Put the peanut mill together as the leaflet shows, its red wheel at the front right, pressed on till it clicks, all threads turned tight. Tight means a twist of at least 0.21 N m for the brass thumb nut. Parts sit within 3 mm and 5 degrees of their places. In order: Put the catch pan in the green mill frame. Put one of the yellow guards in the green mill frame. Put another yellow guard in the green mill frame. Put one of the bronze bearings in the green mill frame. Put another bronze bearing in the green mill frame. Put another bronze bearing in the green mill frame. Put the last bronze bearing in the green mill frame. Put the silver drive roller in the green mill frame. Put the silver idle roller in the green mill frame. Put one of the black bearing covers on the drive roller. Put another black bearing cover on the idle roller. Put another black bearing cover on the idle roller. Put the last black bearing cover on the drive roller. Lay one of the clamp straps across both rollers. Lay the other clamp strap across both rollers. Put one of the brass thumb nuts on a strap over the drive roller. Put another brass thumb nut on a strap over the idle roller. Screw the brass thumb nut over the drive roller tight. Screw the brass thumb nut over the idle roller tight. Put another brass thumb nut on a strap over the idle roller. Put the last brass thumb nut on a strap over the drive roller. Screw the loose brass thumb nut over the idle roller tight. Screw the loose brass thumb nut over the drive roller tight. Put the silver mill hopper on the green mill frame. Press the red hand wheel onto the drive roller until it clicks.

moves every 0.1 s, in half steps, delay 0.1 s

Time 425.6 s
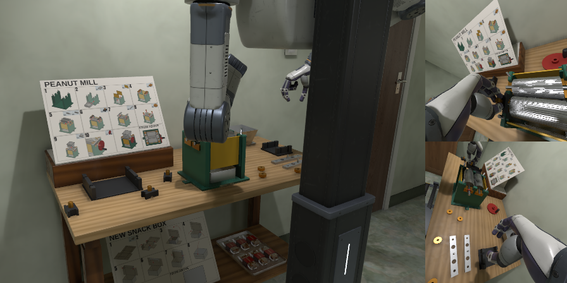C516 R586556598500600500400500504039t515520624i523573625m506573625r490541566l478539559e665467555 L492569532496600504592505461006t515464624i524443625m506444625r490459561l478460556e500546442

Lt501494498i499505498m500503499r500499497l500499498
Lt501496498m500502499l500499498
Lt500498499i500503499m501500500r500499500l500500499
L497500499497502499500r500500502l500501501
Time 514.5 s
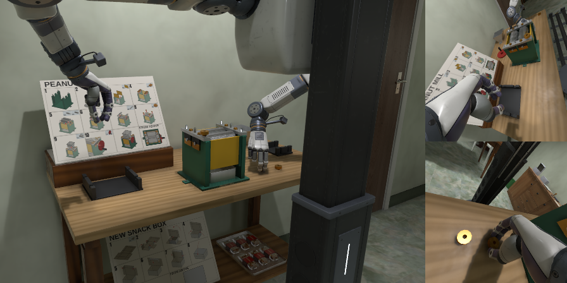C516 R551619566500600501495501400024t515526625i524565625m506564626r490540566l479539560e609520575 L422556493500600500462500407017t515469624i524437626m507437625r490460566l479461560e429475399

Rt501512497i499498499m500493498r500500498l500500498
R500498500t501512497r500500497l501500497
R500486500t501512497i499497499
R500472500t501512497i499496499m499493498r500500497l501501497
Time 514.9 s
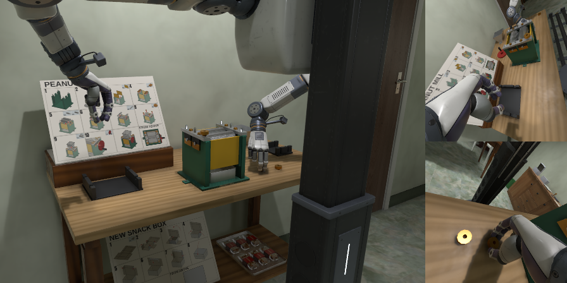C516 R551619566500600501495501400021t515528624i524565625m507563626r490540565l479539558e609520575 L422556493500600500462500407017t515469624i524437626m507437625r490460566l479461560e429475399

R500464500r500500497e510476513
R500464500t501512497i499495498m499493497r500500497l500500498
R500476500m500493497r500500497l500500498
Rt501513497l500500498
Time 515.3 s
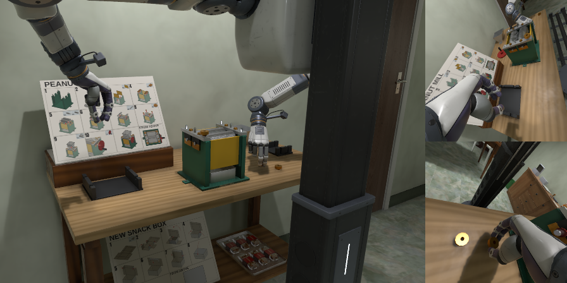C516 R551613566500600501495501400021t515528624i523565625m506563626r490540561l479540555e612516577 L422556493500600500462500407017t515469624i524437626m507437625r490460566l479461560e429475399

Ri500495499r500501497l500501498
Rl500501498
hold
R501490502498494501500t500512497r499501499l500501499 L505500506500496500500t500511501i500490500m500490500
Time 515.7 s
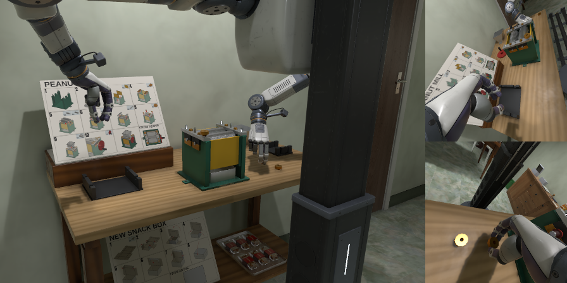C516 R551611566500600501495501400020t515528624i524565625m506563626r490541558l479541552e612516577 L422556493500600500462500407017t515469624i524437626m507437625r490460566l479461560e429475399

R503476507498484501500 L514502520500490500500
R507450516500470500500 L527506540500480500500t500509500
R513426523500456500500r500501499 L542510560500470500500
R507414525499448503500 L552512571500462500500
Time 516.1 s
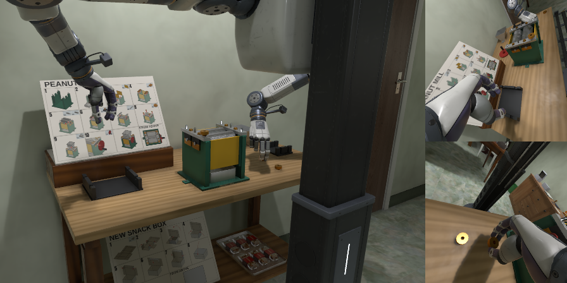C516 R552605568499600500509500400020t515528624i524565625m506563626r490541557l478541551e612511580 L426557498500600500471500404037t515479625i524428626m507428625r490460566l479461560e427477403

R496420521499448503500t500515496i499494499m500492497r500501499 L557510573500460500500
R487428515498450501500t501516495i499494498m500491496r500501499e470462520 L558510570500460500500
R470430511498446501500 L560510565500460500500
R449426508498440501500t501516496 L566512564500458500500
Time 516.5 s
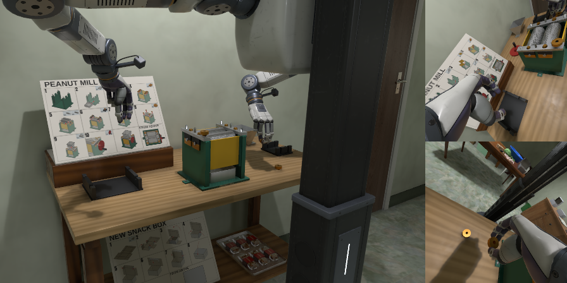C516 R551589572497600499544500410020t515528624i524564625m507563626r490543556l478541551e607504584 L437559512500600499497499400038t515480624i524427626m507427626r490460566l479461560e422481414

R435434503498442501500m499491496 L565512556503460501500
R440450499500454500500 L549506541503468501500
R451466498500466500500 L538504525503478501500
R459474497500474500500 L532502516500484500500
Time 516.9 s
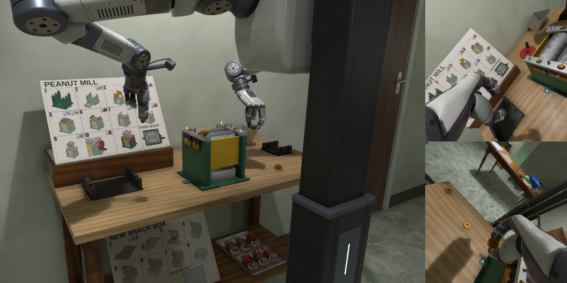C516 R541578572497600497571500429020t515528624i524564625m506562625r490543556l478541551e596501585 L448561521500600500520500402038t515480624i524427626m507427626r490460566l479461560e420487425

R463478497500478500500 L534506513500484500500
R463480497500480500500 L543506518500480500500
R451474498498472501500e442482498 L565510521500474500500
R429464497498458501500e415472492 L589512521500466500500
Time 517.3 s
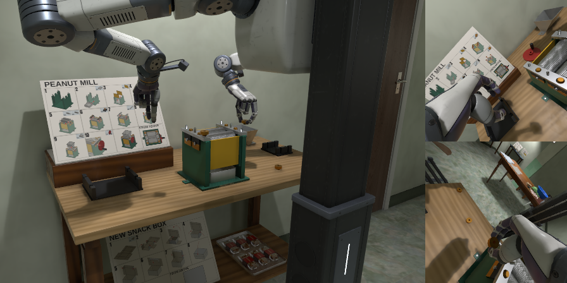C516 R533573572498600497582500442020t515528624i524564625m506562625r490543556l478541551e587499585 L455562524500600500532500405038t515480624i524427626m507427626r490460566l479461560e420492432

R411460496498448501500e392456485 L612514515500460500500
R409468497498448501500e393460476 L624514503500460500500
R426488501500460500500e415478472 L623514495500464500500
R456512500500476500500 L613512488498470501500
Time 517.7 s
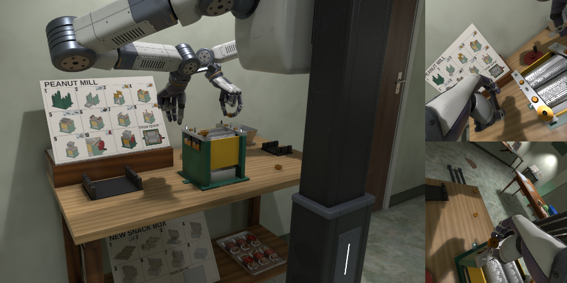C516 R515566571499600494597500475020t515528624i524564625m506562625r490543556l478541551e564491581 L479565527501600501557500418038t515480624i524427626m507427626r490460566l479461560e427513459

R483520501501490502500 L592510489498478501500e562564584
R496514502501496502500 L567508494498484501500
L539504498499490503500
L516502497
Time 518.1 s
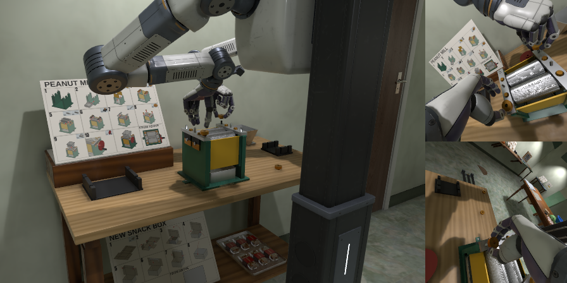C516 R511568572499600494598500482020t515528624i524564625m506562625r490543556l478541551e561493580 L496566526500600500569500427038t515480624i524427626m507427626r490460566l479461560e438523472

L503502497500500500500
hold
hold
hold
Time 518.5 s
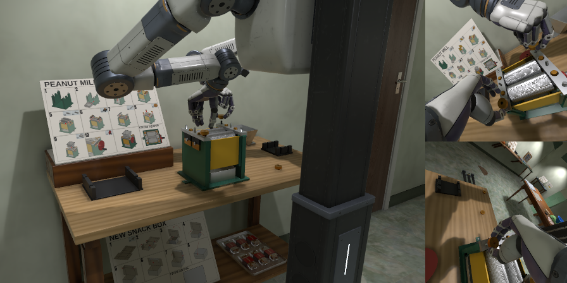C516 R511568571499600494598500482020t515528624i524564625m506562625r490543556l478541551e561493580 L497567525500600500569500428038t515480624i524427626m507427626r490460566l479461560e439524472

hold
R501502502502500499500 L498510501
R501504502504500498500 L497522499
R501510502 L497528499
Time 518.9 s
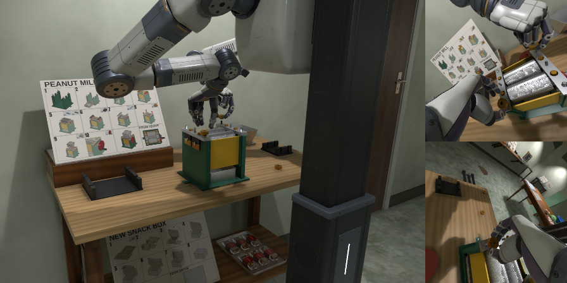C516 R511569572499600495598500482020t515528624i524564625m506562625r490543556l478541551e561493579 L497568525500600500569500428038t515480624i524427626m507427626r490460566l479461560e439524471

R500516500502500499500 L499528498t500494500i500507499m500506500
R502520499 L500518500
R502518499 L500510500i500506500m500506500
R500510500 Lt500496500i500504500m500506500
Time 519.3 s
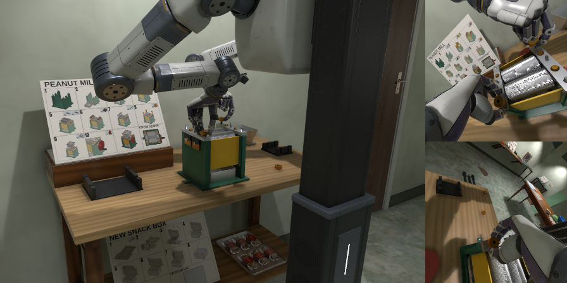C516 R511572572500600496598500482020t515528624i524564625m506562625r490543556l478541551e560495579 L496572525500600500569500428027t515475624i524433625m507432626r490460566l479461560e439525470

R500504500 Lt500496500i500504500m500506500
Lt500501500i500506500m500503500
Lt500497499i499502499m499503498
Lt500491498i499504499m499505498r500500498l500499498
R501502502500526500500t501518495i499494499m500490496 L502500499500526500500t501484496i499506498m499508497r500500497l500500497
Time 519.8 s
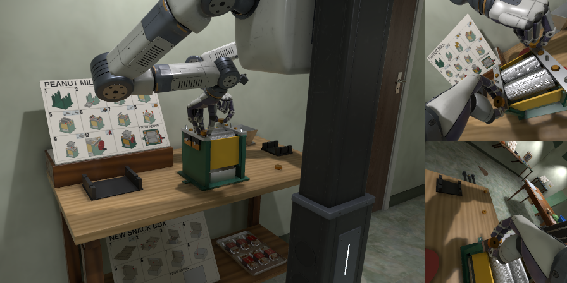C516 R511573572500600496598500482020t515528625i524564625m506562625r490543556l478541551e560495579 L496572525500600500569501428023t515474624i524437626m507436626r490460566l479461560e439525470

R503500501500572500500t501519494e523514507 L500500500500572500500t501487497i499505498m500507497e444436468
R503500501500608500500i499493498m500489495 L498500501500608500500t501488497i499506498m500508497r500500497l501500497
R502500499500624500500i499494498e564520520 L498500501499622498500t500486496i499507498m500509497r500500497e425390442
R503500501498626501500 L499500498499626498500t499484495l501499498
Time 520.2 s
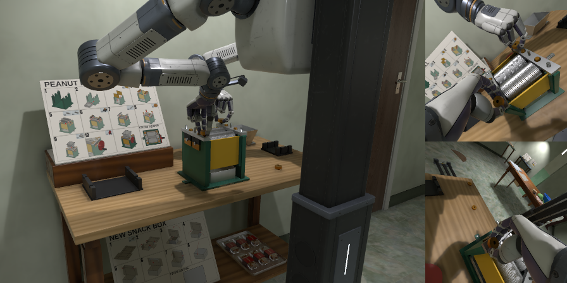C516 R511573572498600497583500445020t514528624i524564625m507562625r490543556l478541551e564497580 L496573525500600500535500406020t517472624i524437625m506437625r490460563l479461556e430515465

R503500501498628501500e597516524 L499500498499626498500t499482495i499508498m500509497r500500497l500500498e452380482
R503500501498618501500 L499500498499618498500t498483495m500510496l500500498
R503500501500602500500 L500500500501602497500i498509497r500500497l500500498e489374562
R503500501499590503500t504519494 L502500499501590497500r499499498l500499498
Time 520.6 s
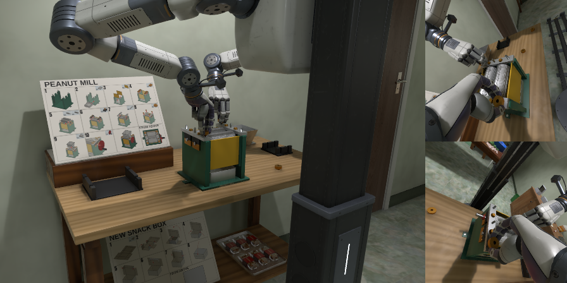C516 R511573572496600500514500401020t513528624i524563625m507563625r490543556l478541551e581501584 L496573525499600499453499412020t517471624i524437625m506436626r491460559l479460554e421493461

R503500501499572503500e571500507 L498498501499570498500t499486496i499507498m500509497e532364615
R503500501499548503500 L496498502500546500500t499487497i499505499m500508497r500499499
R502500499500530500500 L498500501500528500500r500499499l500499499e538430569
R502500499500524500500t505518495 L496500502501522502500t499485496i499507498m500509497e526462543
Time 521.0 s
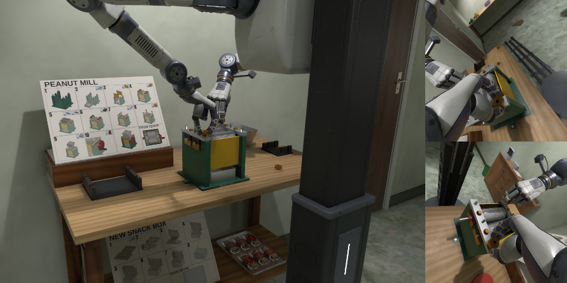C516 R511573572496600501463499407020t513529624i524564625m507563625r490543556l478541551e596501585 L496573525500600500415500447020t516472624i524437625m506436626r490459557l479459552e427466483

R502500499500522500500 L495500504501520502500t498487497i499507498m500508497r500499499e499512498
R502500499500522500500 L499500503500522500500t498486496i499508497m499510496r500499499
R502500499500522500500 L498500501499522498500t497484495i498509497r500498499
R502500499500522500500 L498500501500522500500t497483494i498509497m499511495e480550465
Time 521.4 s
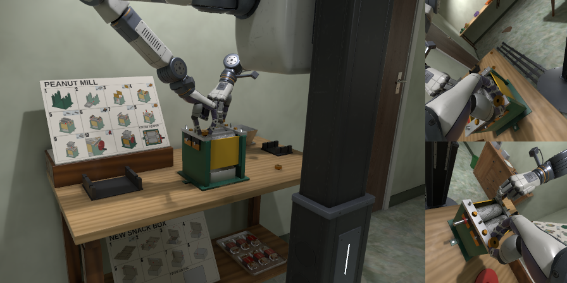C516 R511573572496600502451500413020t514529624i524564625m507563625r490543556l478541551e599501585 L496573525500600500409500458020t517471624i524437625m507436626r490458556l478459551e426468482

R504500498500522500500 L499500503500522500500
R504500498500522500500 L499500503500522500500i499510497e494542481
R504500498500520500500 L499500503500522500500e494538483
R502500499500524500500 L499498503500526500500e499542487
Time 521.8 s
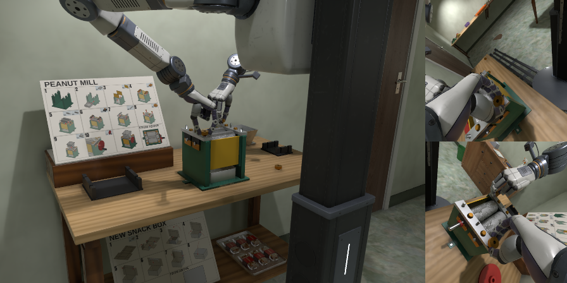C516 R511573572496600503437500423020t514529624i524564625m507563625r490543556l478541551e603501585 L496573525500600500404500474020t517471624i524437625m506436625r490457556l478459551e423478476

R504500498500542500500 L499498503500542500500t496483495m500510496e500548491
R504500498500562500500 L498500501501560502500
R504500498500574500500 L499500503501574502500
R503500497498574501500e537500494 L499500503498576501500
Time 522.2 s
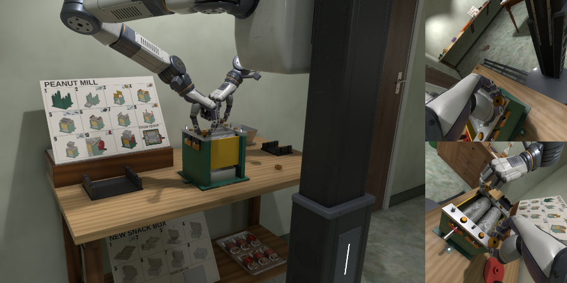C516 R511573572497600504419500442020t514529624i524564625m507563625r490543556l478541551e608499585 L496573525500600500400500499020t516471624i525437625m506436626r490457556l478459551e424485476

R502500495498574501500e539538480 L497498503498576501500
R502500495498574501500e539574465 L499500503500576500500
R502500495500580500500t505518494m499487494e531598451 L500500504501582502500
R502500495500592500500 L499500503501592502500
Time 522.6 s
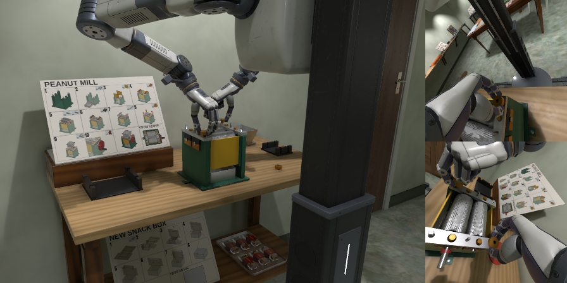C516 R511573572500600504400500495020t514529624i524565625m507563625r490543556l478541551e616510579 L496573525501600500417501555020t515471624i525437625m506435626r490457556l478459551e431488489

R501500497501596502500t504513497i499494499m499490496 L499498503501594502500t498488497i498507498m500509497e553498573
R500498496501572502500t501504499i500498500m500496499 L500498504498570501500t499496499i499502499m500503499
R500498496t499499500i500501500m500501500 Lt500501500i500499500m500499500
R501500497497478499500t499497500i500503500m500503500 L499500503501480502500t500503500i500497500m500497500
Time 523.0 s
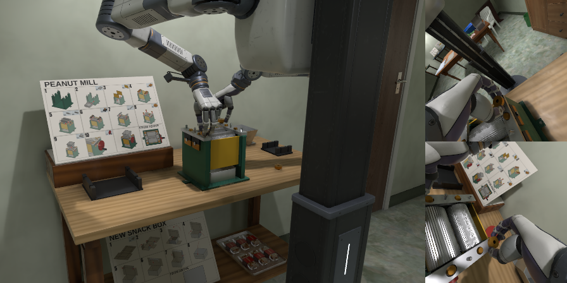C516 R512573572501600504411499545021t515529624i524565625m507564625r490543556l478541551e615520574 L496573525501600500454500589021t515471624i524436625m506435626r490457556l478459551e438488498

R501502497494432501500t500495500i500504499m500504499 L498500501501436502500t499505500i500497500m500496500e468504458
R501500497494412501500t500496500 L500500500500416500500
R499498498496414502500e487414545 L499500498500418500500t500502500i500499500
R498498501498422501500i500499500e469406549 L499500498500424500500
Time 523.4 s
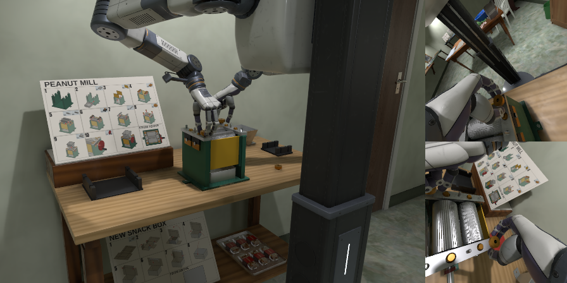C516 R512573572501600501401501513030t514525624i524569625m507569625r490543556l478541551e617513578 L496573525500600500428500570029t515475624i525432626m506431626r490457556l478459551e433488492

R501498506498426501500e461420540 L497500499500426500500i500499500r500502502l500501501
R500500504500424500500m500501500r500500503l500499502 L499500498500426500500m500500499r500501504l500501503
R499498503500422500500r500499504 L499500498502426499500i499499500r500503504l501503504e473488446
R500498500498422501500 L499498498502426499500r500501506l501501505
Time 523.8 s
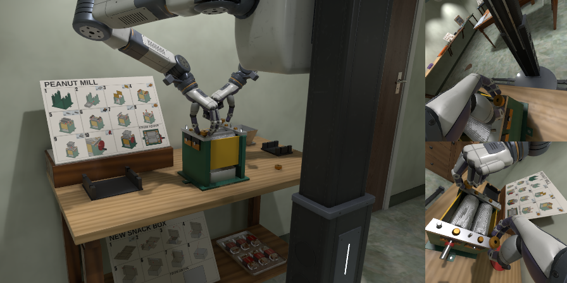C516 R512573572500600501411501455030t514524624i524569625m507569625r490543557l478541552e608499585 L496573525500600499402500519030t515476624i525431626m506430626r490458559l478460553e425487478

R499498498498428501500i500501500l500500502 L500498500502432499500r500501503e482472464
R499500498500436500500t501500500i500501501r500500502 L500500500500440500500r500500502l500500502e488460483
R498500501500442500500l501498503 L500500500500444500500r500500502l500500502
R499500503500442500500r500500502l501498503 L500500500500444500500e493480484
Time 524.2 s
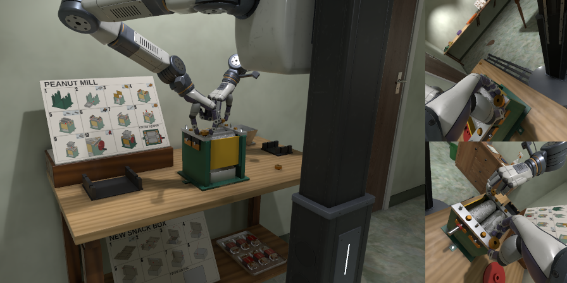C516 R512573572500600500437500422031t514524624i524569625m507570625r490542560l478541554e602501585 L496573525500600500402500478030t515476624i524431626m506430625r490460563l479461557e423482474

R500502500500442500500i499500500r500500502l501499503 L503500497499444498500r500500502l500500502e489518461
R500500500502440499500m499500500r500500502 L503500497499444498500r500500502e488562435
R499500498501440497500r500500502l500500502 L499500498500442500500
R497498499501440497500r500500502 L496500500501440502500
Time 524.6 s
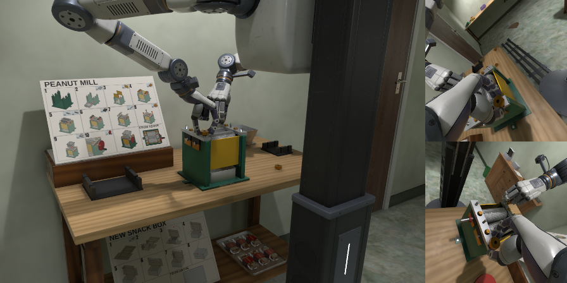C516 R512573572499600500478500402031t515524624i523570625m506570625r490542563l479539558e589502585 L497573525500600499420500439031t515476624i524431626m506430625r491460565l479461559e420489463

R498502501500430500500 L498502501501430502500
R499502503500412500500r500499501l500500501e419490486 L501502502501414502500
R500500500500396500500 L501500502501400502500
R499498498502386499500r500499501e412476480 L499498503503388501500
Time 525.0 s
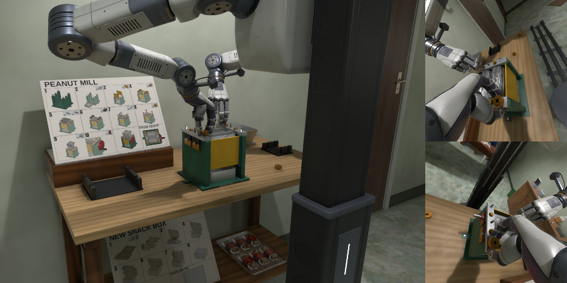C516 R512573572499600500531500405031t515524624i523570625m506570625r490541565l478539559e574501582 L496573525500600499461499408031t515476624i524431626m506430625r491460566l479461559e424506453

R499500498502380499500r500499501 L500500500503382501500
R498500501502376499500 L503500501503380501500e573608544
R500502500502388499500t500505500i500495500m500496500 L504500500501392502500t500496500i500506500m500505500
R501500502501426497500 L505500502499428503500
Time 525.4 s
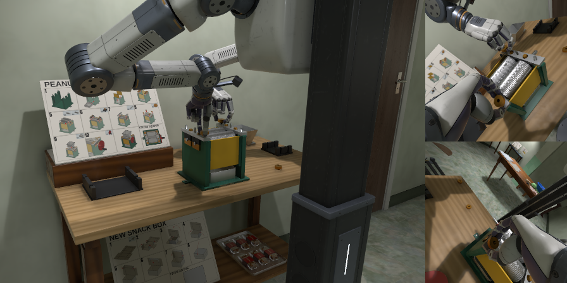C516 R511573572499600500586501450031t515524624i523570625m506570625r490540566l478539560e563497579 L496573525501600500530500405031t515476624i524431626m506430625r491460566l479461559e433522455

R501500502501464497500i500495500m500496500 L503502501498464501500t500496500i500506500m500505500
Rt500499500i500494500m500496500 L500502500t500501500i500501500m500505500
Ri500494500m500496500 Lt500498500i500502500m500501500
Rt500505499i500498499m500499500 Lt501491498i499505498m500503498r500500499l500500499
